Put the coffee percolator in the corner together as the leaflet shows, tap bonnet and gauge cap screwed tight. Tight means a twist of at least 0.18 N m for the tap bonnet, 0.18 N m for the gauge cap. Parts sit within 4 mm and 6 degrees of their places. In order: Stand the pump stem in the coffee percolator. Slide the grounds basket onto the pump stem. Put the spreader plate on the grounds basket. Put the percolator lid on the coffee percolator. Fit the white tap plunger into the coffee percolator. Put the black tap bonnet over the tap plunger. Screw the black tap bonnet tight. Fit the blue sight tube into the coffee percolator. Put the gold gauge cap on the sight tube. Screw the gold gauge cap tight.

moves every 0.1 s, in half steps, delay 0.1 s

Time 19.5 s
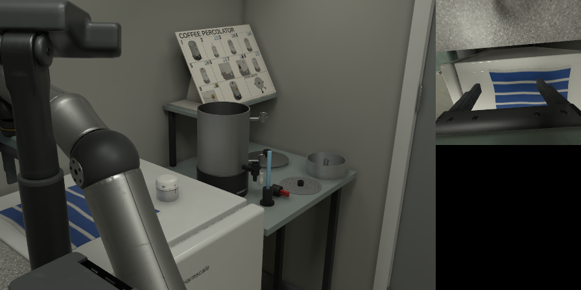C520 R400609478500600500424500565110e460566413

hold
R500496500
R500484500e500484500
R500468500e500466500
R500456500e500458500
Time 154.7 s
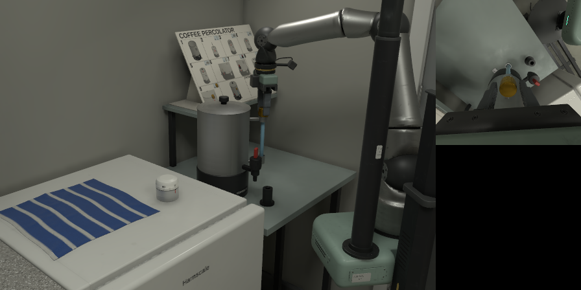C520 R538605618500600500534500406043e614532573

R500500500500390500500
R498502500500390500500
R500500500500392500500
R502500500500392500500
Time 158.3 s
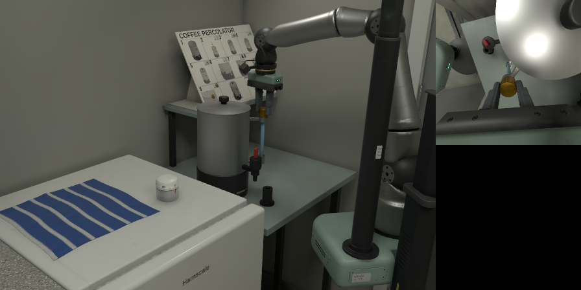C520 R538605618500600500441500581031e608531564

R498502498500610500500
R498502498500610500500
R498502498500602500500
R498502500500562500500
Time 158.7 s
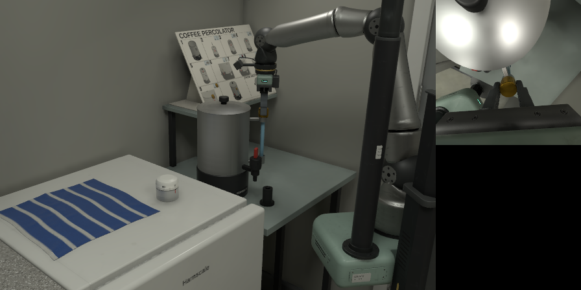C520 R538605618500600500522500598031e607530563

R498502500500520500500
hold
hold
R498502500500500500512
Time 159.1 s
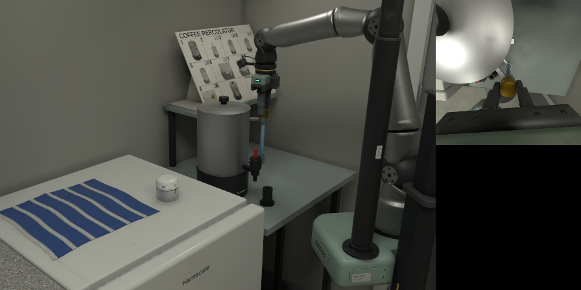C520 R538605618500600500548500587031e607530562

hold
hold
R500500500
R500498500500490500500
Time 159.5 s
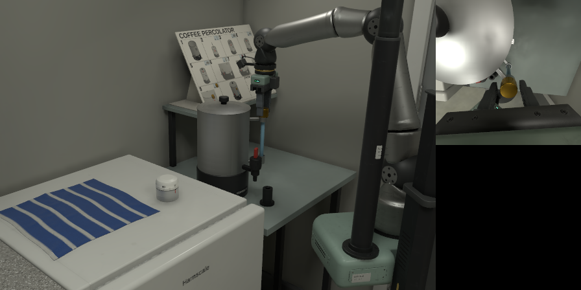C520 R538605618500600500549500587043e607530563

R500498500500450500500
R500500500500406502500
R500502500500388502500e510500511
R500500500500386500500
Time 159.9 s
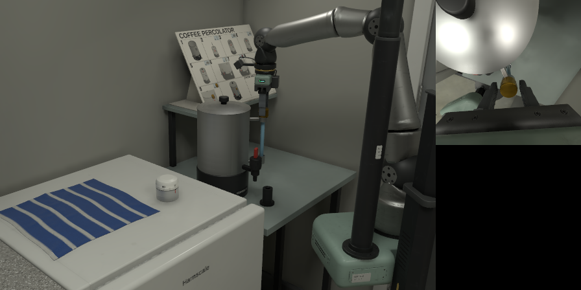C520 R537605618500600500512500599043e607530563

R500500500500384500500
R500500498500384500500
R502500502500384500500
R500500502500386500500
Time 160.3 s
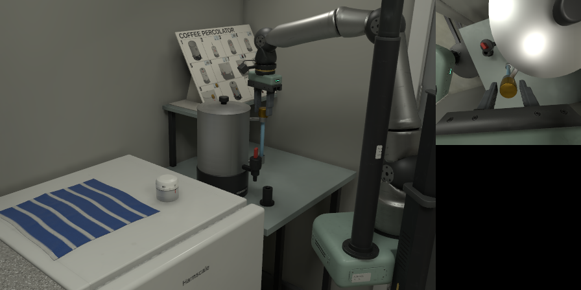C520 R538605618500600500431500572043e609531565

R500500500500386500500
R500500498500386500500
R500500500500384500500
R500500500500384500500e510504517
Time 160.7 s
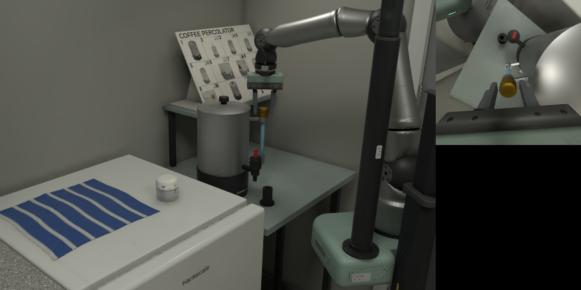C520 R538605618500600500400500492043e610531566

R500500500500384500500
R500500502500386500500
R500500500500386500500
R500502500500384500500
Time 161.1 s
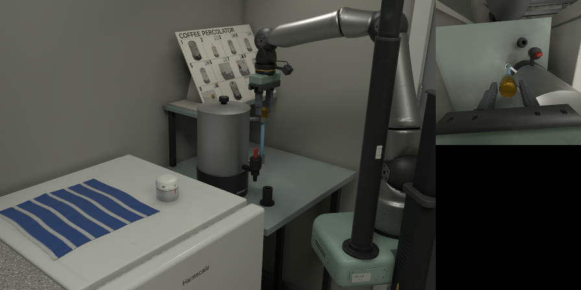C520 R538605618500600500444500417043e612531569

R500500500500384500500
R500500500500386500500
R500500500500386500500e515506522
R500500500500384500500
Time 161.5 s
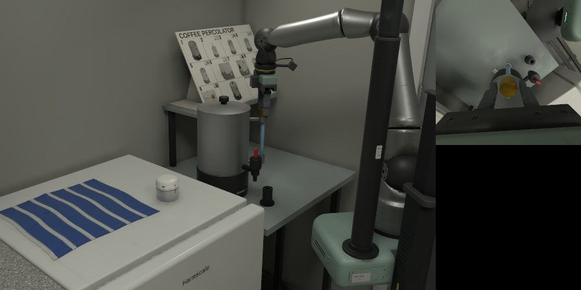C520 R538605618500600500530500405043e614532572

R500500500500384500500
R500500498500386500500
R500500500500386500500e521516535
R500500500500384500500
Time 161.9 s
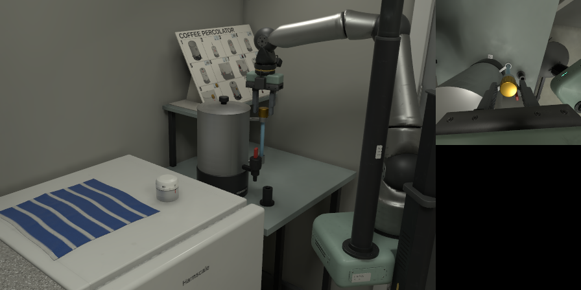C520 R538605618500600500593500463043e618534578

R500500500500386500500
R500500500500386500500
R500502500500386500500
R500502500500394500460
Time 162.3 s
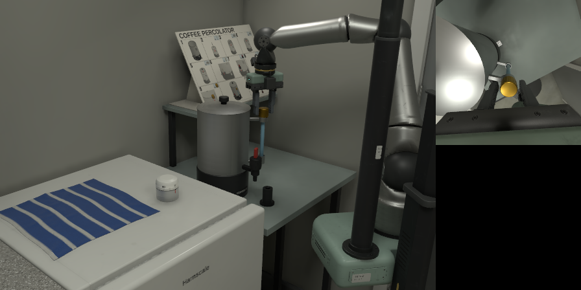C520 R538605618501600500587499549043e622539588

R500500500498434500460
R498500498498478500469
hold
R498500500500508502500
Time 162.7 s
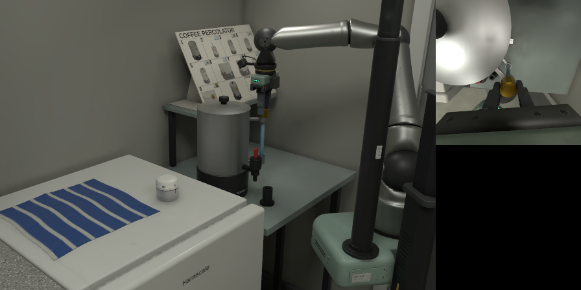C520 R538605618501600500551500586031e625543594

R498500500500548502500
R498500500500590500500e487476463
R498500498500608500500
R498500500500612500500
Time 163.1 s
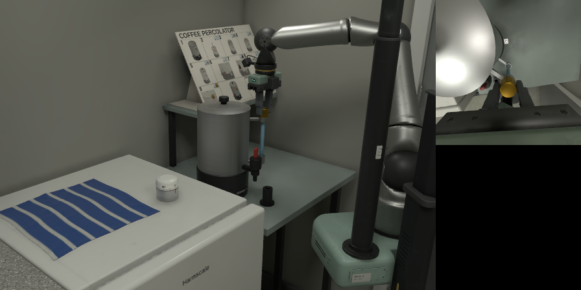C520 R538605618500600500578500563031e623540590

R498500500500610500500
R498500500500610500500
R498500500502610500500
R498500500502610500500
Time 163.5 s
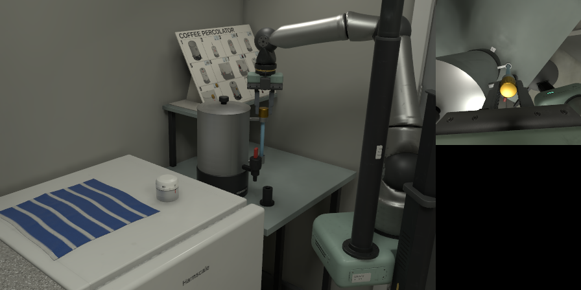C520 R538605618500600499598500482031e619535580

R498500500500610500500
R498500500500612500500
R498500500500612500500
R500500500500610500500
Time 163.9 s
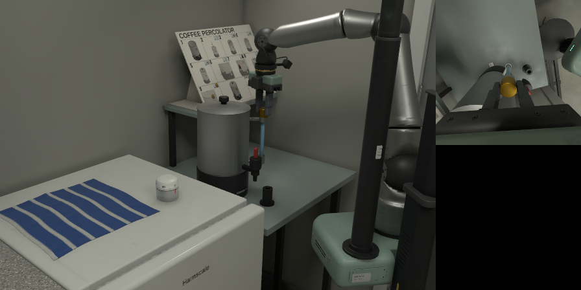C520 R538605618500600500551500414031e615533573

R500500500500610500500
R500500498500610500500
R498500498500610500500e493498495
R500500498500610500500
